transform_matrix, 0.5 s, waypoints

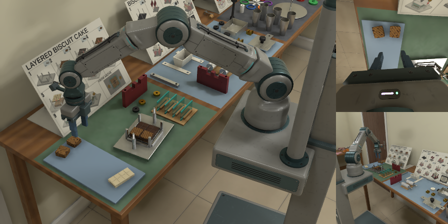R 622 298 916, 0 0 -100, -1 -100 0, 50. Base. Camera -145 1244 1982, 32 -70 -64, -91 -42 1
matrix: 1.000 -0.011 -0.004 0.622 -0.011 -1.000 -0.001 0.298 -0.003 0.001 -1.000 0.916; gripper: 0.050
base: 0.000 0.000 0.000

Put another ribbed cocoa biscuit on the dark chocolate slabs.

matrix: 1.000 0.030 0.002 0.676 0.030 -1.000 0.003 0.342 0.002 -0.003 -1.000 0.869
